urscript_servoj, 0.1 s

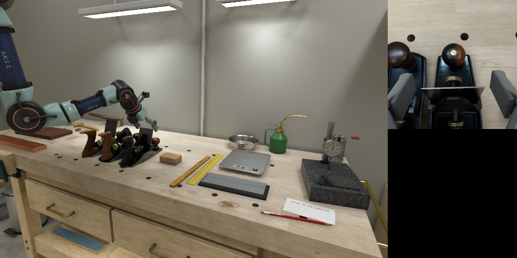R joints 29 -1 109 21 -73 150, 443 -156 120, 65 2 -76, 2 -100 -1, 88. Torso joints 531. Base. Camera -387 -791 391, 87 42 -26, 44 -90 1
servoj([0.5085, -0.0105, 1.8940, 0.3640, -1.2674, 2.6196])
rq_move(21)
set_torso([0.531])
set_base([0.000, 0.000, 0.0000])

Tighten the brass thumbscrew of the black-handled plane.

servoj([0.4606, 0.1034, 1.8470, 0.2604, -1.4677, 2.7070])
